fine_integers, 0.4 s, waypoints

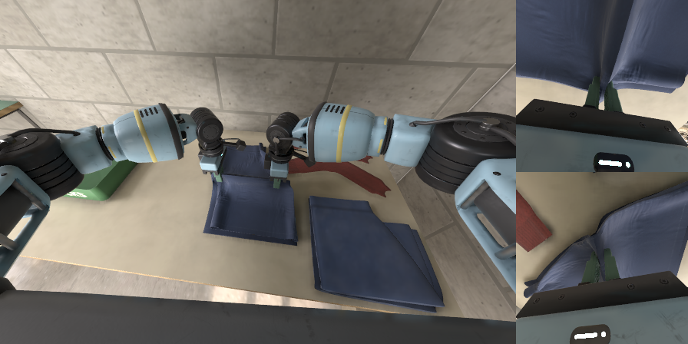R 548 -42 58, -1 0 -100, -100 8 1, 11. L 566 156 57, 0 -1 -100, -100 7 0, 10. Base. Head 3 49. Camera 188 4 518, 66 3 -75, 5 -100 0
54795,-4171,5752,21236,-23055,-109,1064,56571,15597,5686,21420,-22945,139,1003,0,0,0,512,8494

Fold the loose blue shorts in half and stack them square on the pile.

54768,-4188,9880,21202,-23031,-89,601,56489,15683,9784,21394,-22945,90,573,10,-16,1,494,8495
